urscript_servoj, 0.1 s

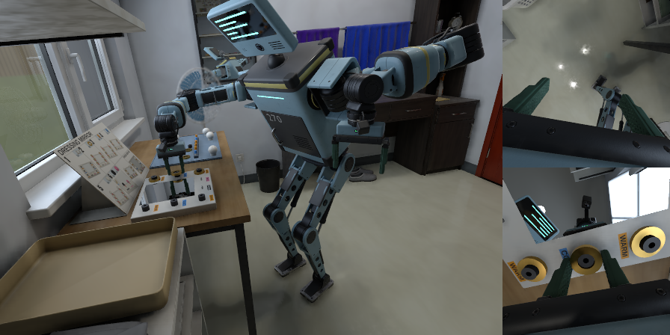R joints 115 36 -94 91 -94 83 -11, 554 -192 55, 0 0 -100, 91 -41 0, 46. L joints 83 125 -55 141 -75 76 -134, 237 460 172, -1 1 -100, 41 -91 -1, 110. Torso joints 361. Base. Camera 840 856 474, -50 -78 -39, -82 57 -9
servoj([2.0050, 0.6369, -1.6359, 1.5940, -1.6481, 1.4520, -0.1878]) # right
rq_move(148) # right
servoj([1.4432, 2.1738, -0.9638, 2.4643, -1.3148, 1.3333, -2.3475]) # left
rq_move(0) # left
set_torso([0.361])
set_base([0.000, 0.000, 0.0000])

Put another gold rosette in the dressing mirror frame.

servoj([1.9969, 0.6357, -1.6390, 1.5916, -1.6557, 1.4437, -0.1878]) # right
rq_move(168) # right
